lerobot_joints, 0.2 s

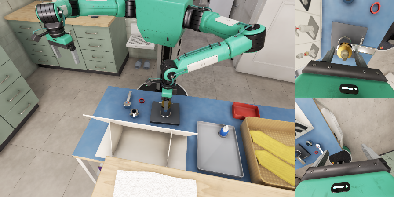R joints 102 33 -85 72 -84 105 -140, 699 -240 301, 0 0 -100, 0 -100 0, 110. L joints 105 45 -115 102 97 -75 -19, 594 251 107, 0 1 -100, -95 -31 -1, 64. Torso joints 561. Camera 1162 432 759, -61 -31 -72, -44 90 -1
{"right_j1.pos": 102.4, "right_j2.pos": 33.4, "right_j3.pos": -84.7, "right_j4.pos": 71.9, "right_j5.pos": -83.9, "right_j6.pos": 104.6, "right_j7.pos": -140.2, "right_grip.pos": 100, "left_j1.pos": 105.5, "left_j2.pos": 45.4, "left_j3.pos": -114.6, "left_j4.pos": 101.6, "left_j5.pos": 97.4, "left_j6.pos": -74.9, "left_j7.pos": -19.2, "left_grip.pos": 58, "t1.pos": 561.4}

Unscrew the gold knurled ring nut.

{"right_j1.pos": 102.4, "right_j2.pos": 33.4, "right_j3.pos": -84.7, "right_j4.pos": 71.9, "right_j5.pos": -83.9, "right_j6.pos": 104.6, "right_j7.pos": -140.2, "right_grip.pos": 100, "left_j1.pos": 105.4, "left_j2.pos": 45.4, "left_j3.pos": -114.6, "left_j4.pos": 101.5, "left_j5.pos": 97.5, "left_j6.pos": -75.0, "left_j7.pos": -19.3, "left_grip.pos": 30, "t1.pos": 561.4}
